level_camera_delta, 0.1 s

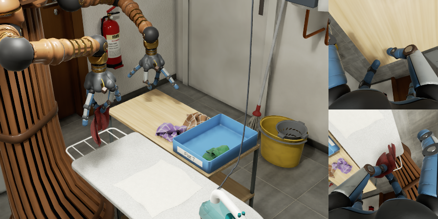R -273 965 1605, -1 100 -2, -87 0 49, 2, tips 0 2 175, 116 0 177, -5 23 175, -115 0 177. L -86 1145 2160, 0 100 0, -50 0 -87, 34, tips 0 27 179, 146 0 157, 0 -27 179, -146 0 158. Base. Camera 2124, -1 52 86, 100 2 0

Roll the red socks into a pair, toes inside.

R489492481500484500499t500517487i500500500m505476485r500500500 L500500500500500500501i500500500m500500500r500500500 B500500500
